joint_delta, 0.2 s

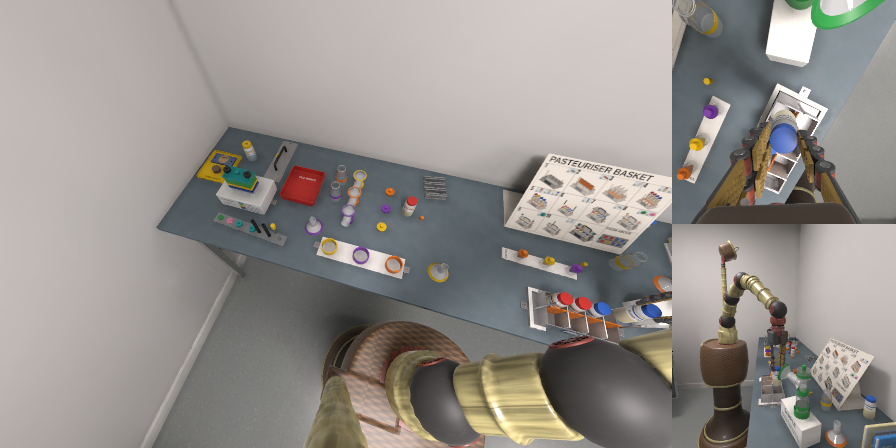R joints 58 33 22 66 0 60 3, 412 -599 184, 0 1 -100, -87 -50 0, 35. Torso joints 283. Base. Camera 37 201 897, 45 15 -88, 30 -95 -1

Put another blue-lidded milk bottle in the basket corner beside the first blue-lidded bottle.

R498504509505499478502496 B500500500
